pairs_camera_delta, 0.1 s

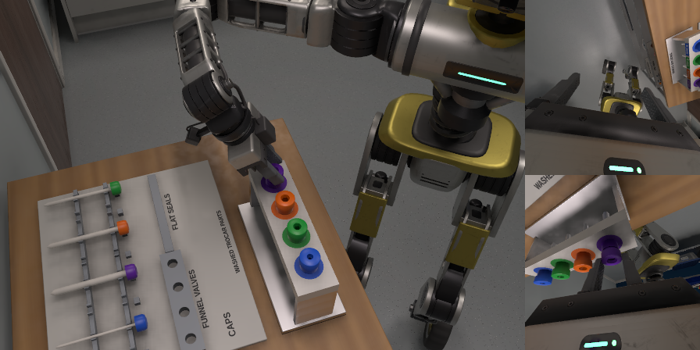R 23 -11 957, 50 51 70, -6 -79 62, 33. L 416 -3 672, 0 62 79, -93 -29 23, 110. Base. Camera 910, 0 -62 -79

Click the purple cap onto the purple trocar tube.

R: position x=+0 y=+2 z=+2 grip=-33 | base forward=+0 left=+0 turn_left=+0.0
